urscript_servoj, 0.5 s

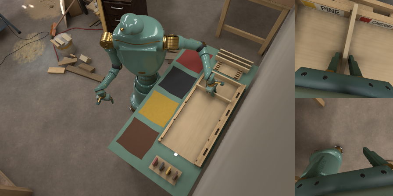R joints 3 -3 18 105 135 125 117, 342 -329 722, 0 0 -100, 0 -100 0, 110. L joints -33 43 39 114 66 -97 84, 261 602 850, 18 33 -93, 88 -47 0, 28. Torso joints 340. Base. Camera 1109 302 2396, -44 -14 -89, -12 99 -9
servoj([0.0487, -0.0443, 0.3219, 1.8345, 2.3531, 2.1869, 2.0448]) # right
rq_move(0) # right
servoj([-0.5809, 0.7544, 0.6785, 1.9868, 1.1519, -1.6883, 1.4669]) # left
rq_move(189) # left
set_torso([0.340])
set_base([0.000, 0.000, 0.0000])

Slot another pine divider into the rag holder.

servoj([-0.7155, 0.7256, 0.9591, 2.0767, 1.3557, -1.8197, 1.4156]) # left
set_base([0.000, 0.000, 0.0002])
